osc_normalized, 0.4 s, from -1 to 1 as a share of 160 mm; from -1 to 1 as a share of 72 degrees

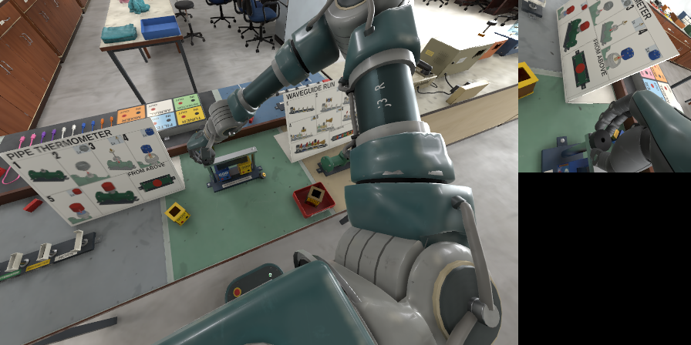R 527 -8 167, 0 0 -100, 63 78 0, 21, tips 15 28 124, 24 64 125, 6 65 125, -10 40 63, -21 40 57. Base. Head -24 57. Camera 118 -32 658, 49 -22 -84, -41 -91 0

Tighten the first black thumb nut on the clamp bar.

[-0.004, -0.006, -0.002, 0.005, 0.001, -0.307, 0.88, 0.006, 0.005, 0.001, -0.003, -0.007, -0.002, 0.000, 0.000, 0.000, 0.000, 0.001, -0.024, -0.002, 0.001, -0.019, 0.000, 0.000, 0.000, 0.000, 0.000]
